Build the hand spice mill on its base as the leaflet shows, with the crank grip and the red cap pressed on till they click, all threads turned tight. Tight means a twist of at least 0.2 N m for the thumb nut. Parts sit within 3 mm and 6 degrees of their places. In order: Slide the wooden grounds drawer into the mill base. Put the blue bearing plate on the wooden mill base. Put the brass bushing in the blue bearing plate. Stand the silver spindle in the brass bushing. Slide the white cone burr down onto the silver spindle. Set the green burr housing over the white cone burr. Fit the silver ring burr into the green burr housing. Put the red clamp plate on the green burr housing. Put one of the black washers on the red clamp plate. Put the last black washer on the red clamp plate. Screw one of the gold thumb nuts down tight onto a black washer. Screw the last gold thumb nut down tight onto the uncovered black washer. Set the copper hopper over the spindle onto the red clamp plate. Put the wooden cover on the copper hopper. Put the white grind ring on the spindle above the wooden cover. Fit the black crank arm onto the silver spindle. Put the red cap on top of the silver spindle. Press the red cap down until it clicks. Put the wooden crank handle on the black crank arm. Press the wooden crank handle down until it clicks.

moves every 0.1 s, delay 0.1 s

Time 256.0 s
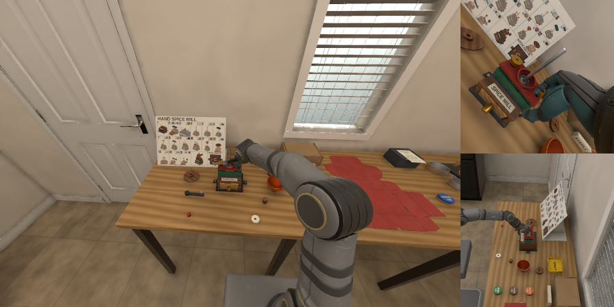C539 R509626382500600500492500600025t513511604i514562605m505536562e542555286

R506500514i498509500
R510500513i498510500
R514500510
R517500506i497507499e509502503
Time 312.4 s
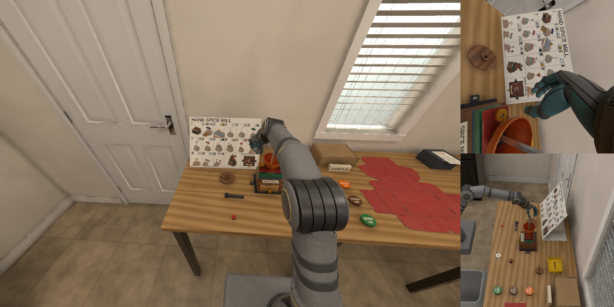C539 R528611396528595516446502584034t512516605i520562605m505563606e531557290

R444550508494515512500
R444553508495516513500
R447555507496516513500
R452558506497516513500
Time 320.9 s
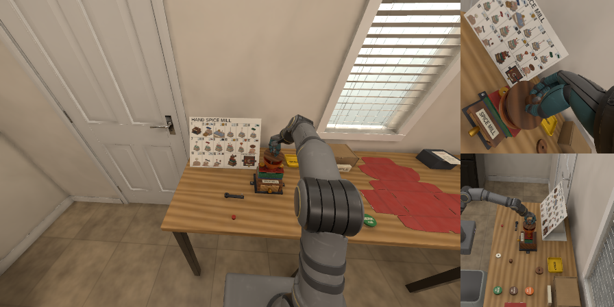C539 R547608390503600500479501598018t512522605i520552605m506553605e537556289

R501507500
R501507500
R501507500
R500508500
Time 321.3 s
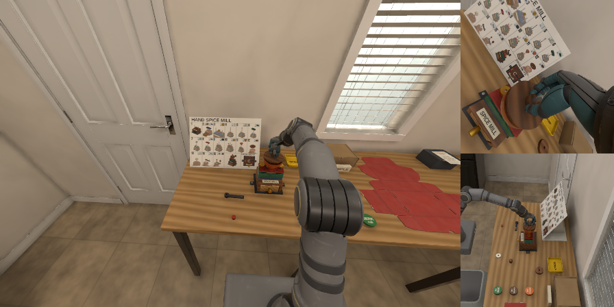C539 R547611390503600500479501598018t512522605i520552605m506553605e537556289

R500508500t502517495i498493498m499489495
R500506500
R501504500
hold
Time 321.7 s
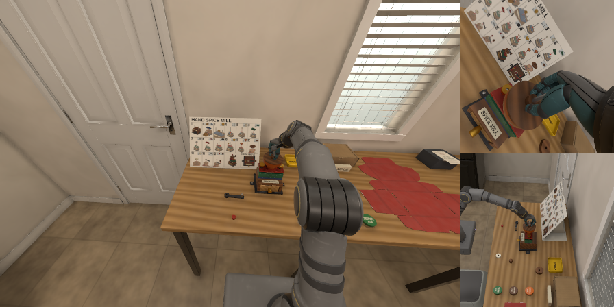C539 R547613390503600500479501598018t513522605i520553605m505553605e537556289

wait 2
Rt500508498i500496499m500494498
Rt499500500i500499500m500499500
Rt500499500i500501500m500501500
Rt500499500i499502500m500502500
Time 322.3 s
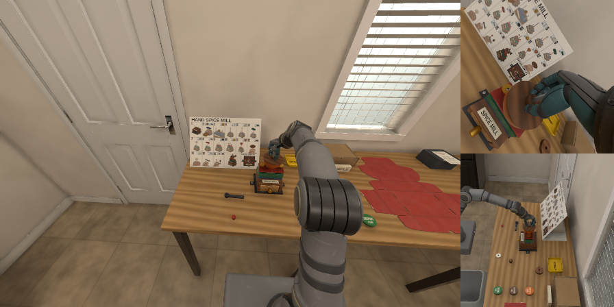C539 R547613390503600500479501598020t513521605i520553605m505553605e537556289

Rt500498500i500503500m500502500
Rt500497500i500503500m500503500
Rt500491500i500510500m500510500
Rt500491500i500512500
Rt500491500i500512500
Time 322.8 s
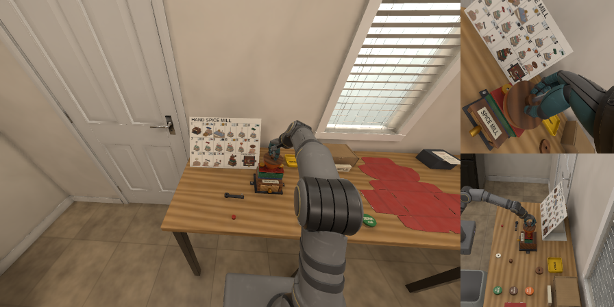C539 R547613390503600500479501598028t513518605i520557605m505558605e537556289

Rt500497500i500509500m500504500
Rt500501500
Ri500502500
R502496502500499500500m500501500
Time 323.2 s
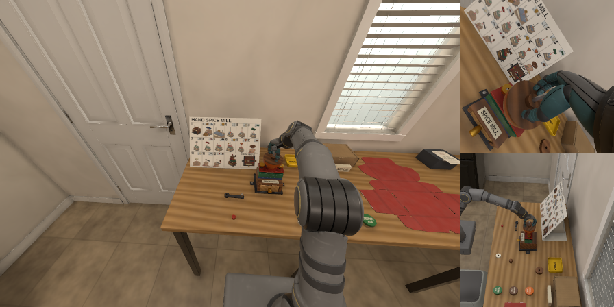C539 R547613390503600500479501598044t513511605i520570605m505565605e537556289

R506488504500497500500t500508499i500497500m500496499
R511482507500495500500t501514498i500493500m500493499
R517481509500493500500t501517497i500491500m500491498
R517486509500493500500t499496500i500498500m500502500
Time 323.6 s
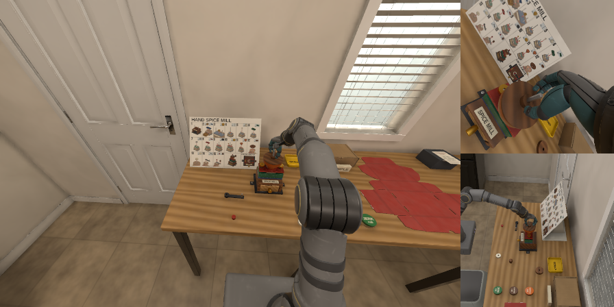C539 R549610391503600500476501597030t513521604i520565605m505561604e537557290

Rm500505501
R507496504
Rt500495501
hold
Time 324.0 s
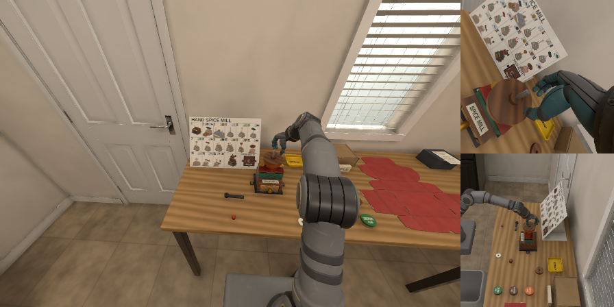C539 R553607393503600500471501596036t512515604i520565605m505564605e540559293

hold
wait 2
R503487494500497501500t500495500i500505500m500506500
R506475487500494501500t500489500i500511500m500511500
R512465474500491501500t500489500i500511500m500511500
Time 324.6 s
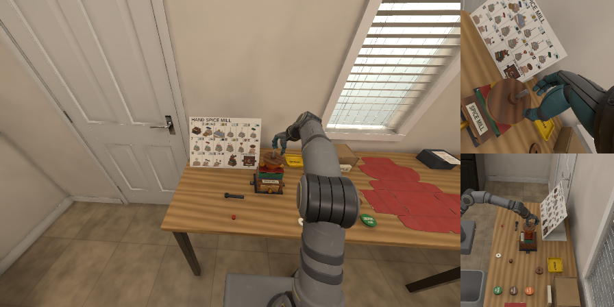C539 R553606392502600500470501595043t512512605i520567605m505567605e540559293

R517466462500488500500
R522481450500487500500
R525498444500486500500
R526518442499486501500
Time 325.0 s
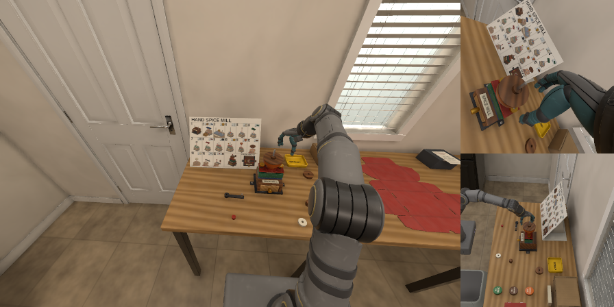C539 R558597381502600501459500591061t512502605i520576605m505576605e542555287

R524531444499485501500
R523541447499485501500
R521547451499485501500
R520551454499485500500
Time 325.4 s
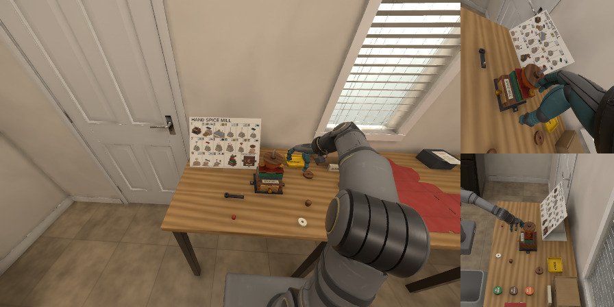C539 R565606364501600501446500584062t512502605i520577605m505576605e544551277

R519554457499485500500
R518556459500485500500
R517558461500486501500
R516560464499486501500
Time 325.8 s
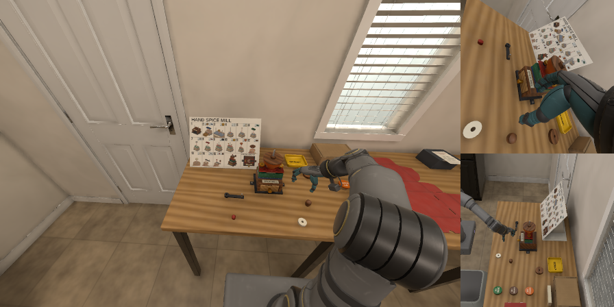C539 R571622351501600501434500575062t512502605i520577605m505576605e545551274

R515561467499486501500e511509522
R513561471499486500500
R511559475499486500500
R508552482500488500500
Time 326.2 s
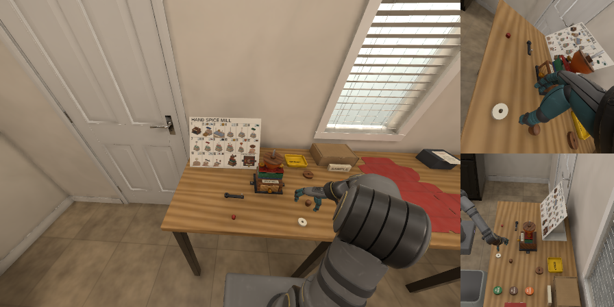C539 R575641341499600500423499564062t512502605i520577605m505576605e549553279

R506543488500491500500
R503529493500494500500
R501516497
hold
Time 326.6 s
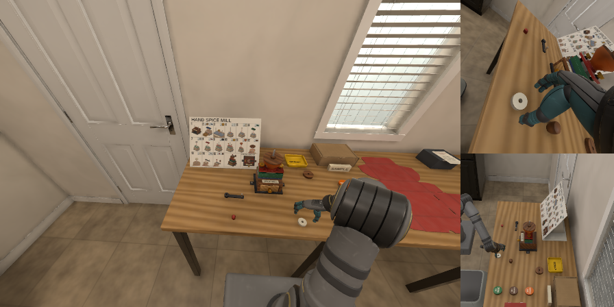C539 R577653337499600500417499557062t512502605i520577605m505576605e553557286

hold
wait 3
R498504497t500504500i500494500m500495500
R497509495
R496513494500499499500t500504500i500495500m500495500
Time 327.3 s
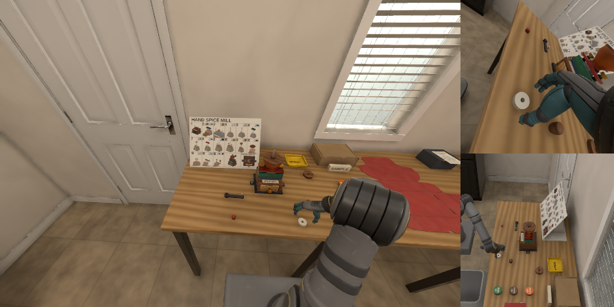C539 R577654337499600500417500556060t512503605i520575605m505575605e554558287

R496515494t500504500i500495500m500495500
R497514496t500504500i500495500m500495500
R498511498t500504500i500495500m500495500
R500508499t500504500i500495500m500495500
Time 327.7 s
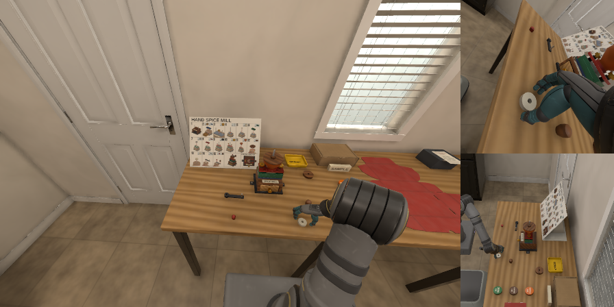C539 R575659335500600500417500555048t513508605i520568605m505568605e554558288

R500505500t500504500i500495500m500495500
Rt500504500i500495500m500495500
Rt500504500i500495500m500495500
Rt500505500i500495500m500495500
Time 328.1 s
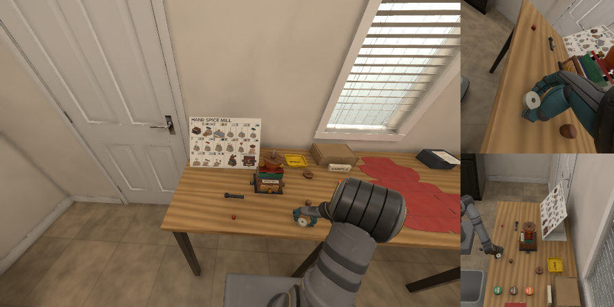C539 R575661335500600500417500555038t513512605i520562605m505562605e555559289

Rt500505500i500495500m500495500
Rt500505500i500495500m500495500
Rt500502500i500499500m500499500
Rt500507499i500498499m500498499
Rt501512498i499496499m500496498
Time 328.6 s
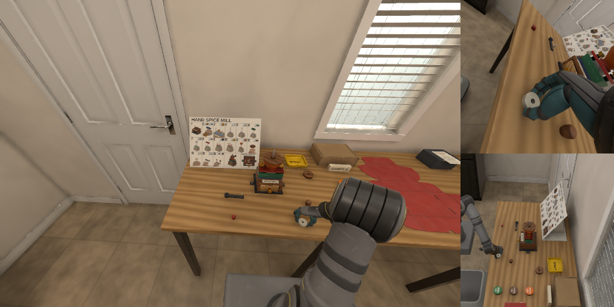C539 R575661335500600500417500555031t513514605i520557606m505558606e555559289

Rt501516496i499494498m500494497
Rt501515497m500494498
R500499501t501515497i499492498m500493498
R500492501500501500500
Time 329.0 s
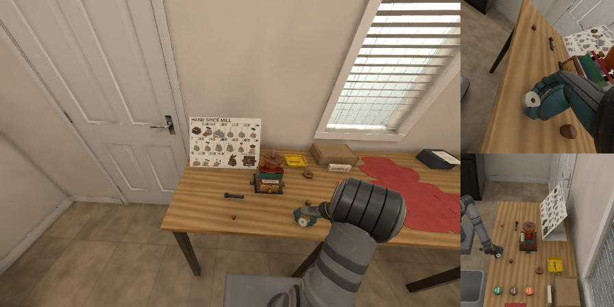C539 R575661335500600500417500555028t513517604i520558605m505558605e555559289

R499483503500503500500
R496470509500508500500
R492460517500513500500
R487451526500518500500
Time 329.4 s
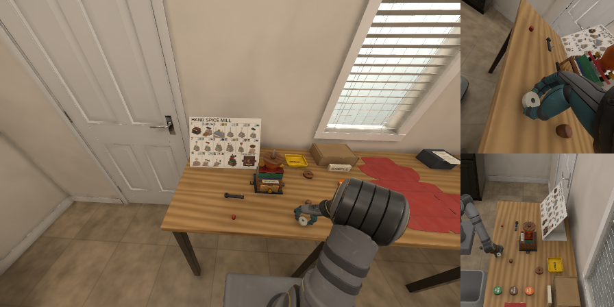C539 R575657336500600500418500557028t513517604i520557605m505557605e553557287

R483445533500521500500
R480441538500523500500
R479440540500524501500
R478440542501524501500
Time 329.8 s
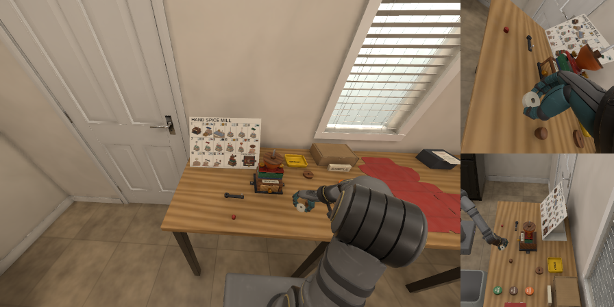C539 R571642344501600499431501572028t513517605i520557605m505557605e547552278

R478441543501524501500
R478442544501524500500
R477443545501524500500
R476444546501524500500
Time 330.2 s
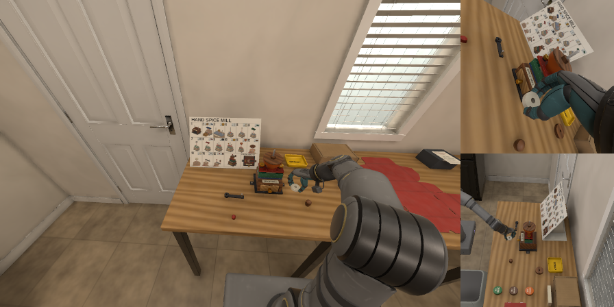C539 R564624357501600499451501587028t513517605i520557605m505557605e543550272

R476446547501525501500
R475447549501525501500
R474450550500525501500
R473457551500524500500
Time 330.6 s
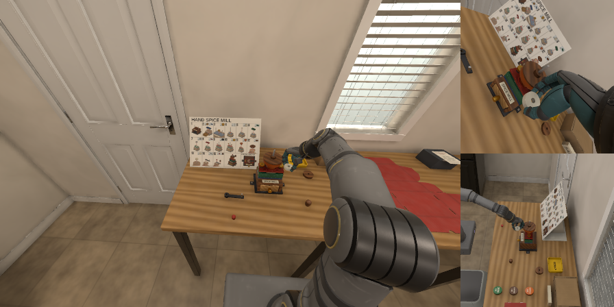C539 R557607371501600499474501597028t513517605i520557605m505557605e541550274

R474467550500522500500
R479486541501519500500
R485503529501515500500
R492510516501510500500
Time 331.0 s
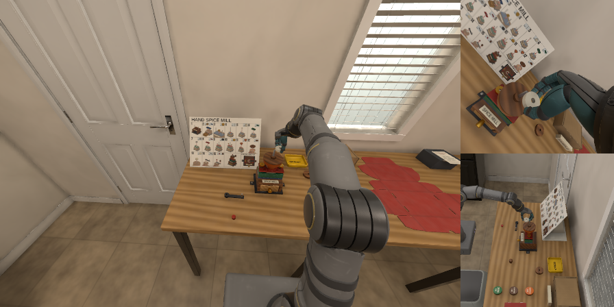C539 R549596385501600499497501600028t513517605i520557605m505557605e537554283

hold
hold
hold
R501501500
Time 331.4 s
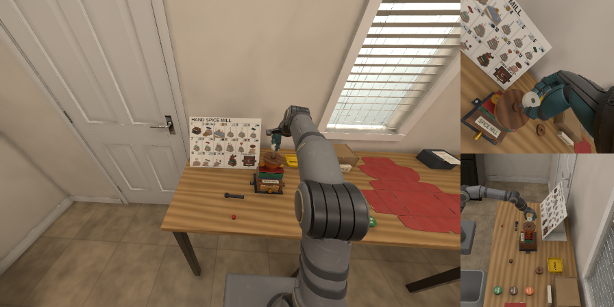C539 R547599389501600499506501600028t513517605i520557605m505557605e536555286

hold
hold
R501501501
R502503501
R502505501501501500500
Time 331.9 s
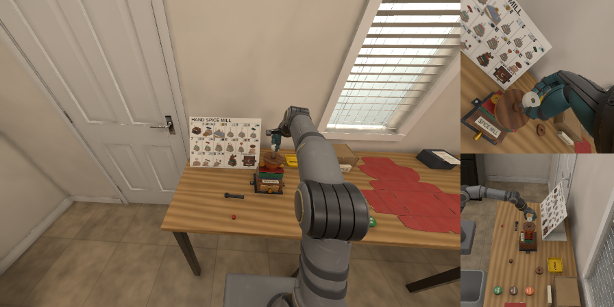C539 R547599389501600499506501600028t513517605i520557605m505557605e536555286

R502506501
R501506501
R501506501
R501506500
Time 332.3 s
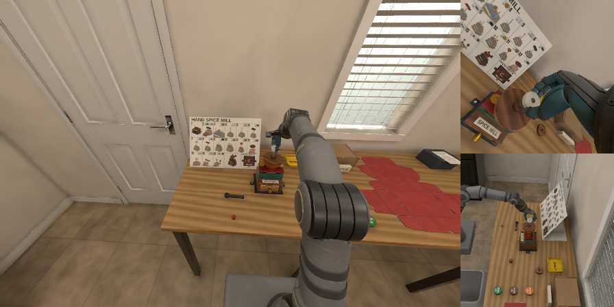C539 R548601390501600500507500600028t513517605i520557605m505557605e536555286

R501507500
R501507500
R501507500
R500508500
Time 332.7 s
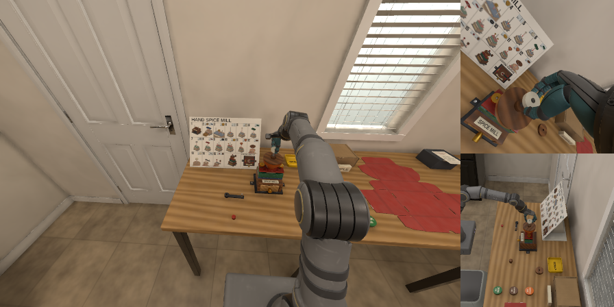C539 R548603390501600500507500600028t513517605i520557605m505557605e536555286

R500508500
R500508500
R501507500
R501507500
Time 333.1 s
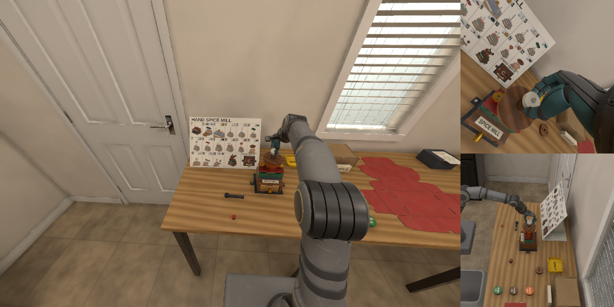C539 R548605390501600500507500600028t513517605i520557605m505557605e536555286

R501508500
R500508500
R500508500
R500508500
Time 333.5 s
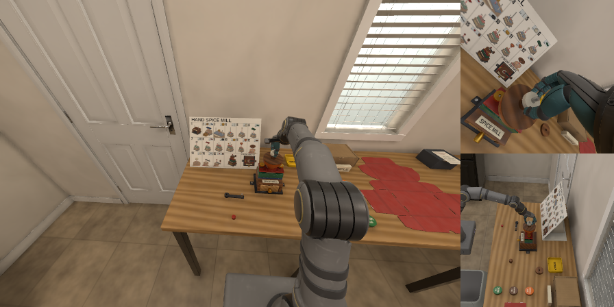C539 R548608390501600500507500600028t513517605i520557605m505557605e536555286

R501508500
R501506500
R501504500
hold
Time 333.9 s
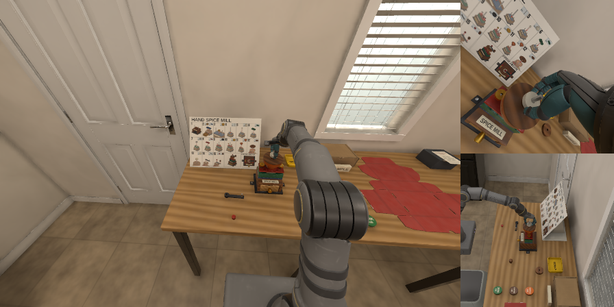C539 R548610390501600500507500600028t513517605i520557605m505557605e536555286

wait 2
Rt500507499i500496499m500496499
Rt500499500i500499500m500499500
Ri500501500m500501500
Rt500499500i500502500m500502500
Rt500499500i500503500m500503500
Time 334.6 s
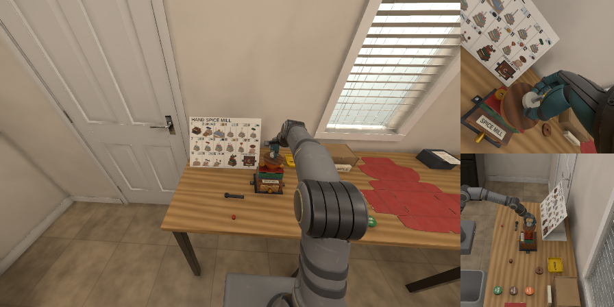C539 R548610390501600500507500600031t513514605i520558605m505558605e536555287

Rt500498500i500503500m500503500
Rt500493500i500509500m500510500
Rt500495500i500509500
hold
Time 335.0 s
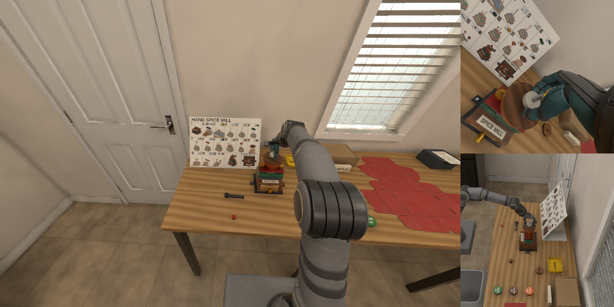C539 R548611390501600500507500600038t512512605i520563605m506563605e536555287

hold
hold
hold
R500496500
R501490500
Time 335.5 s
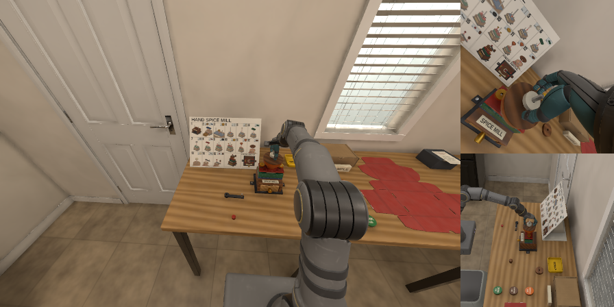C539 R548610390501600500507500600048t512509605i520569605m506569605e536555287

R501485500500502501500
R501482500499503501500
R501485500499504501500
hold
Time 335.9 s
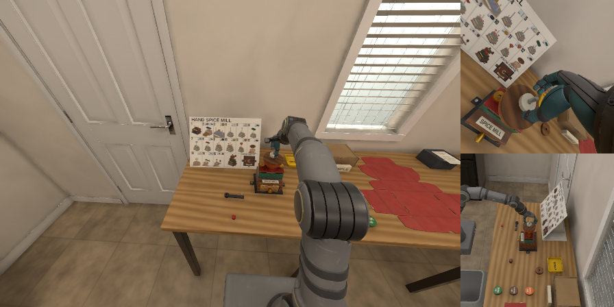C539 R548606390500600500508500600048t512509605i520569605m506569605e536555286

hold
hold
hold
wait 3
R492490497t500499500i500501500m500501500
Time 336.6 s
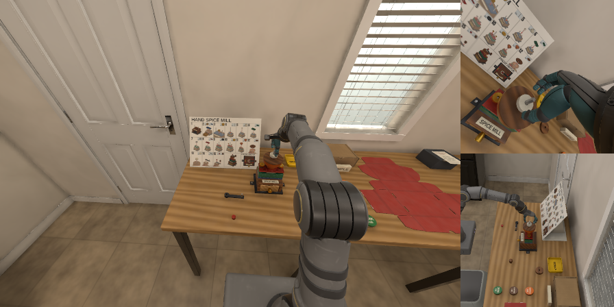C539 R548605390500600499510501599048t512509605i520569605m506569605e535555286

R481483493
R464488487m500501500
R451504482
R443523479
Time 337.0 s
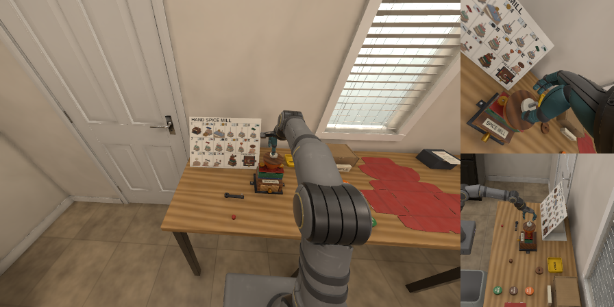C539 R542601388500600500510500599049t512508605i520570605m506570605e534554284

R441537478
R443546478500500500500
R445552479
R447555480501501500500
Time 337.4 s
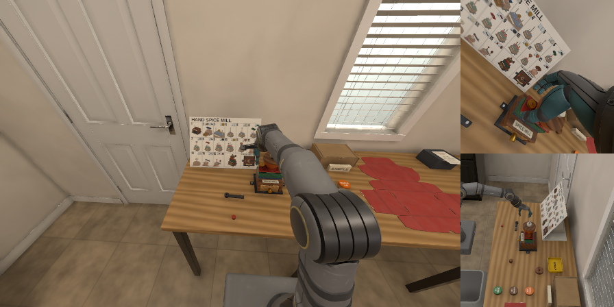C539 R524612381500600500511500599049t512508605i520570605m506570605e531552278

R449558480e478503501
R451560481
R453561481
R457561483
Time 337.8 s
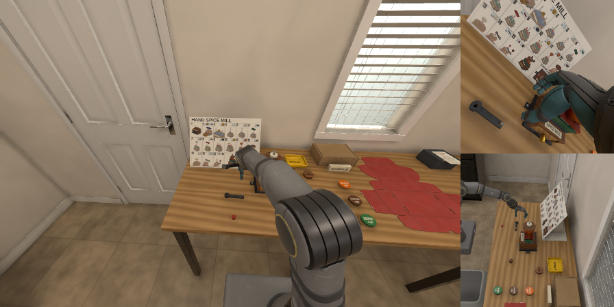C539 R508630376500600500512500599049t512508605i520570605m506570605e526553278

R461559485
R470552488
R479542491
R489527495
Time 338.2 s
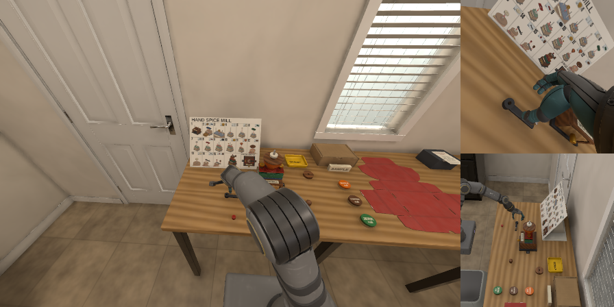C539 R497647371500600500512500599049t512508605i520570605m506570605e516557281

R495515497
R499506499
hold
hold
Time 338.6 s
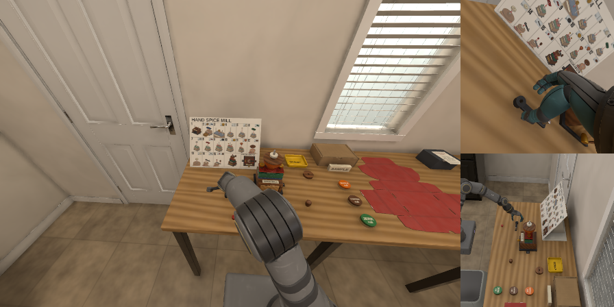C539 R495652370500600501512499599049t512508605i520570605m506570605e511559282

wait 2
R498505501t500505500i500495500m500495500
R495511501499500500500
R493516501i500495500m500495500
R494518500t500504500i500495500m500495500
R496516500t500504500i500495500m500495500
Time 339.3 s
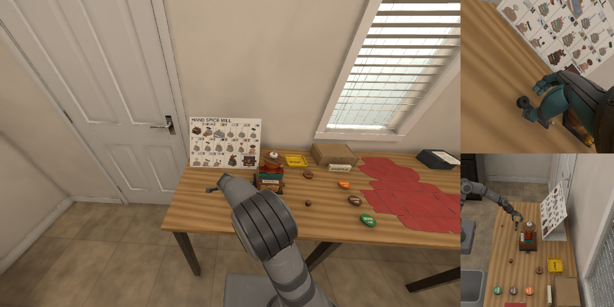C539 R493655370500600500512500599041t512512605i520565605m506566605e509561283

R498513500t500504500i500495500m500495500
R500509501t500504500i500495500m500495500
R501506501t500505500i500495500m500495500
Rt500505500i500495500m500495500
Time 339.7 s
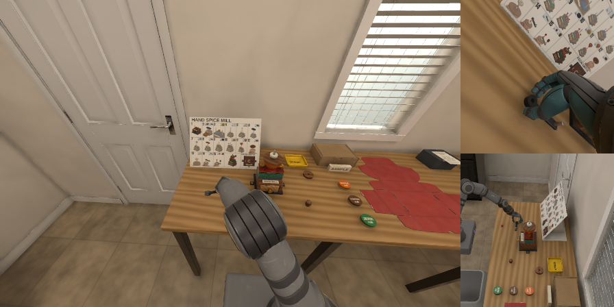C539 R492659370500600500512500599030t513517605i520559605m506560605e507563285

Rt500505500i500495500m500495500
Rt500505500i500495500m500495500
Rt500505500i500495500m500495500
Rt500500499i500495500m500500499
